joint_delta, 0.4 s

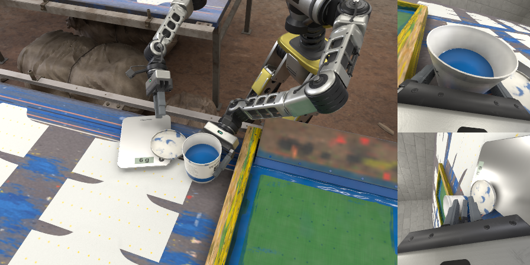R joints 80 5 -96 45 -39 32 2, 635 112 122, 31 82 -48, 23 -55 -80, 22. L joints 82 40 -124 97 1 -76 -55, 584 289 41, 86 38 -33, 41 -91 0, 106. Torso joints 379. Camera 827 805 858, -27 -59 -76, -89 45 -3

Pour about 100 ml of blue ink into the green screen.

R611399238486325425642500 L501501500501502503498490
